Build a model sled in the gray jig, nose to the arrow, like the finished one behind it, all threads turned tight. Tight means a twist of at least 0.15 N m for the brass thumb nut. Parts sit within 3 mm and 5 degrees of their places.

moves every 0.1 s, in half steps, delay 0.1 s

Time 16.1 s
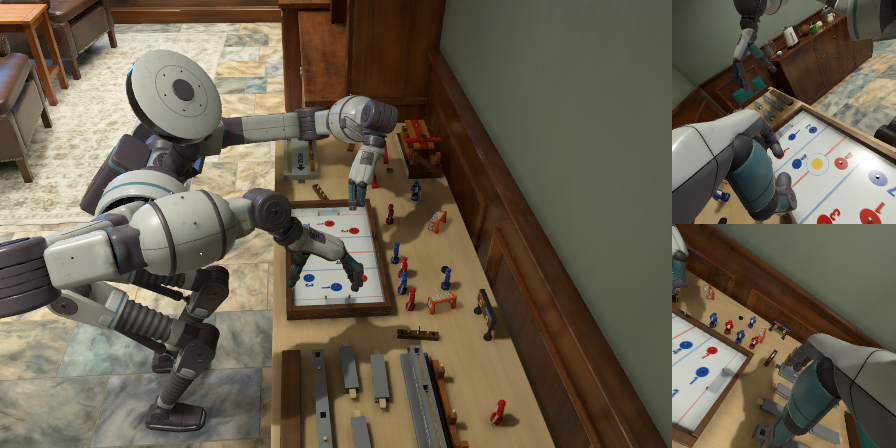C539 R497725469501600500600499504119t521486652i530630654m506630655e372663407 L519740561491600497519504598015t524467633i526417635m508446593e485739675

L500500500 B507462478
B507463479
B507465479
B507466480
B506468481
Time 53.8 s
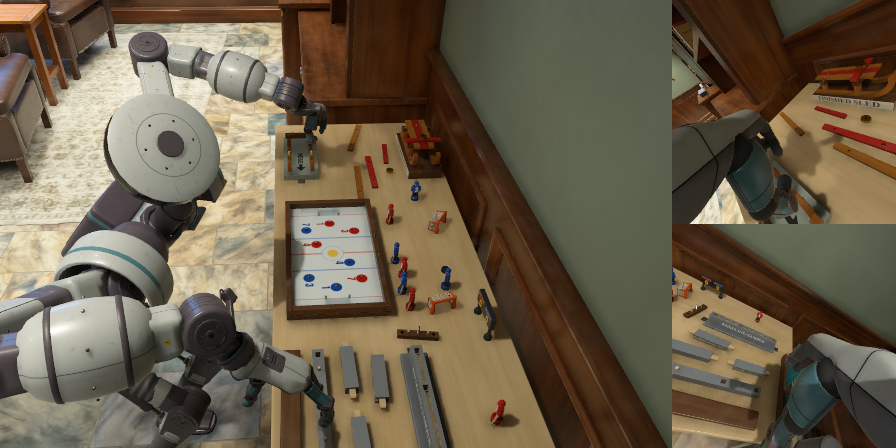C539 R482725391501600500599499484119t521486652i530630654m506630655e347663357 L490748669510600502456506410020t524470633i525414635m509446593e360675664

L561500387498550498500e544526523
L562502389498548500500e553530528
L562502389496548501500
L562500389496550501500
L559500388498550498500
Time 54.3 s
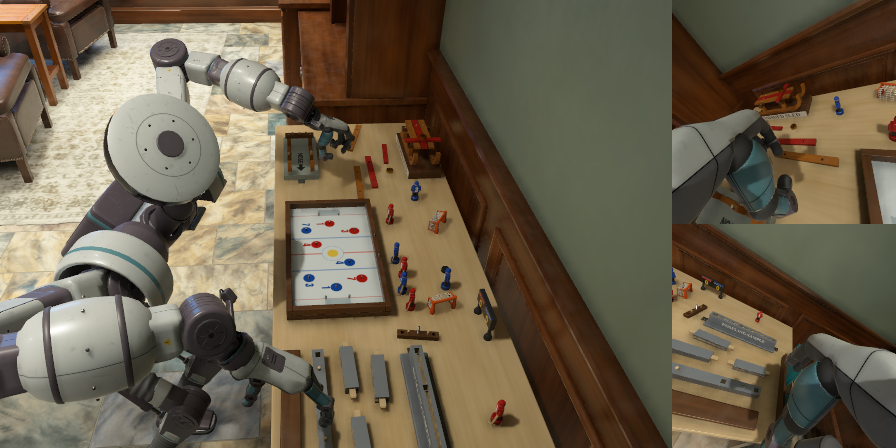C539 R482725391501600500599499484119t521486652i530630654m506630655e347663357 L507748639509600497421505439020t524470633i525414635m509446593e374683671

L557502386498550498500
L557502384498550500500e593556526
L555502384498548500500e605568522
L555500386498548500500e612574515
L553500386498550500500e617584508
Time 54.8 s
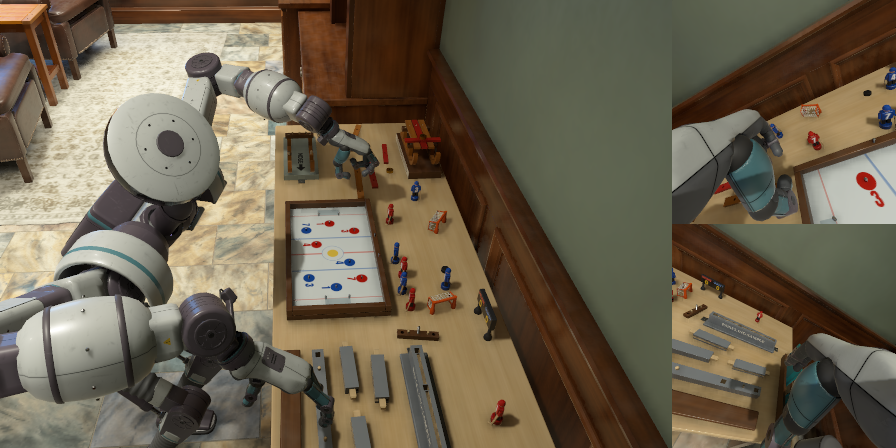C539 R482725392501600500599499484119t521486652i530630654m506630655e347663357 L523748605506600494401505485020t524470633i525414635m509446593e405700678

L553500384498550500500
L551500383498548500500
L549502383498548500500
L547500383498548500500
L546500381500548500500
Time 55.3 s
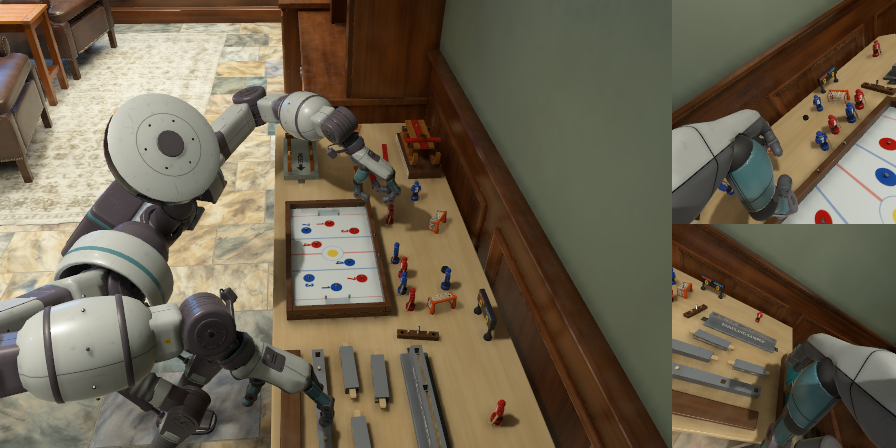C539 R482725392501600500599499484119t521486652i530630654m506630655e347662357 L535748576502600491404504527020t524470633i525414635m509446593e434722675

L544500382500548500500e631578431
L542502382500548500500e623560422
L542500382500548498500e614554415
L540500380498548500500e611544406
L540500378498548500500e606534399
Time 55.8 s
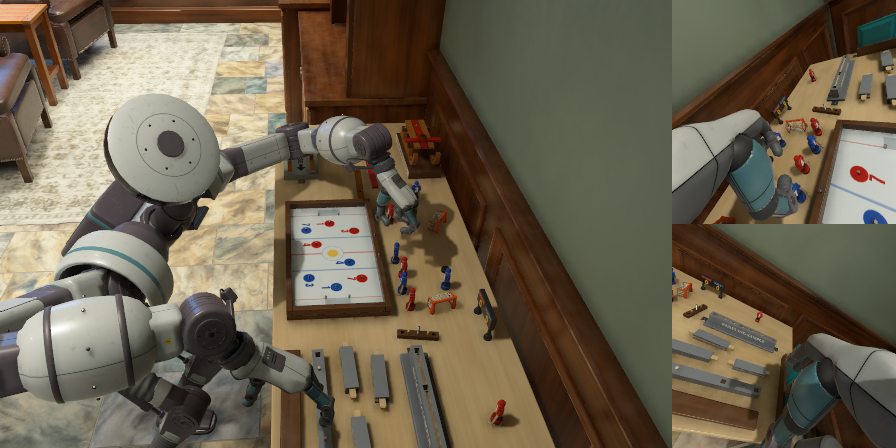C539 R482725391501600500599499484119t521486652i530630654m506630655e347662357 L547748544498600492426504567020t524470633i525414635m509446593e470743655

L538500379500550500500e599526394
L538500379500548500500e592518389
L538500381500548498500e585510383
L538500381500548498500
L538500381500548500500
